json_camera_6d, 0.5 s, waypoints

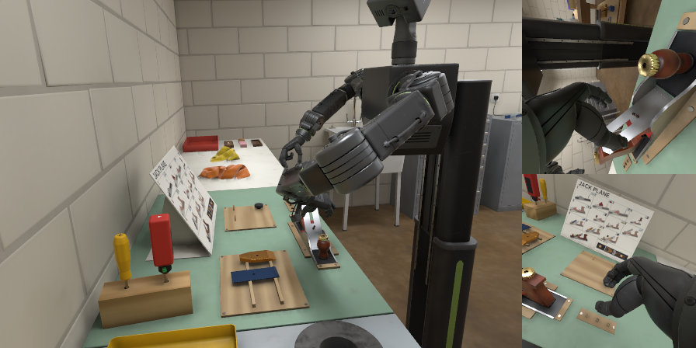R 120 -34 1333, 5 99 -11, -100 5 -5, 32, tips 12 17 104, 20 62 105, 5 62 106, -8 34 56, -18 34 49. L 166 121 1051, -6 50 86, -99 5 -10, 63, tips 13 -1 104, 20 -76 105, 5 -76 106, -8 -34 54, -18 -33 48. Base. Camera 1357, -3 -96 -27
{"right": {"position": [0.120, -0.034, 1.333], "rotation": [0.041, -0.110, -0.993, -0.998, 0.048, -0.046], "gripper": 0.032, "thumb": [0.012, 0.017, 0.104], "index": [0.020, 0.062, 0.105], "middle": [0.005, 0.062, 0.106], "ring": [-0.008, 0.034, 0.056], "little": [-0.018, 0.034, 0.049]}, "left": {"position": [0.166, 0.121, 1.051], "rotation": [0.095, 0.865, -0.492, -0.994, 0.053, -0.099], "gripper": 0.063, "thumb": [0.013, -0.001, 0.104], "index": [0.020, -0.076, 0.105], "middle": [0.005, -0.076, 0.106], "ring": [-0.008, -0.034, 0.054], "little": [-0.018, -0.033, 0.048]}, "base": [0.000, 0.000, 0.000]}

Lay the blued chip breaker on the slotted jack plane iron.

{"right": {"position": [0.120, -0.034, 1.333], "rotation": [0.040, -0.109, -0.993, -0.998, 0.048, -0.046], "gripper": 0.033, "thumb": [0.012, 0.016, 0.104], "index": [0.020, 0.061, 0.105], "middle": [0.005, 0.062, 0.106], "ring": [-0.008, 0.034, 0.056], "little": [-0.018, 0.033, 0.048]}, "left": {"position": [0.166, 0.115, 1.047], "rotation": [0.103, 0.861, -0.498, -0.993, 0.061, -0.099], "gripper": 0.062, "thumb": [0.013, -0.002, 0.105], "index": [0.020, -0.076, 0.105], "middle": [0.005, -0.076, 0.106], "ring": [-0.008, -0.034, 0.055], "little": [-0.018, -0.033, 0.049]}, "base": [0.000, 0.000, 0.000]}
